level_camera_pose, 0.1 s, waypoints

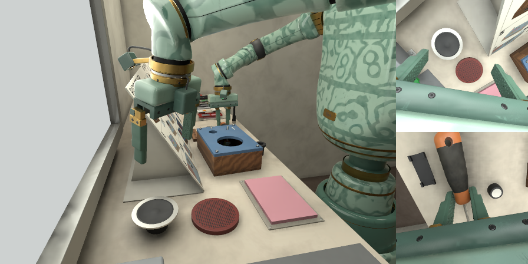R 94 316 880, 2 100 -8, -99 1 -17, 26. L -63 174 387, -15 98 12, 61 0 79, 110. Base. Camera 1145, -1 37 93, 100 3 0
R524579470502600492401501483026 L484543347485598512561500579110 B500500500

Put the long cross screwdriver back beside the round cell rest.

R523581470502600492401500483000 L479554341492600505551500586109
